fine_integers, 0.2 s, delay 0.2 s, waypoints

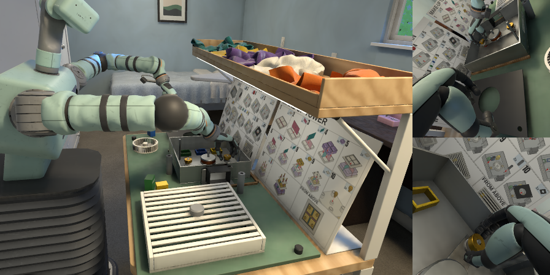R 660 -40 50, 19 2 -98, 97 15 19, 31, tips 12 17 105, 18 61 106, 4 62 106. L 498 285 146, 1 0 -100, -64 77 0, 19, tips 14 -17 90, 14 -61 92, 5 -36 62. Base. Camera 296 -978 521, 27 89 -37, 96 -27 4
65967,-4012,4991,19530,22835,2055,3142,1215,1741,10467,1796,6132,10573,372,6155,10552,49849,28491,14550,-10672,29474,-28,1899,1374,-1724,9034,1368,-6129,9155,530,-3636,6205,0,0,0

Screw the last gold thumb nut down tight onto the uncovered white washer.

66029,-4268,4978,12095,28055,2644,3360,1180,1608,10468,1803,6246,10571,373,6219,10550,49858,28540,14533,-10671,29472,-4,1937,1280,-1715,9040,1429,-6136,9150,532,-3654,6178,26,40,1
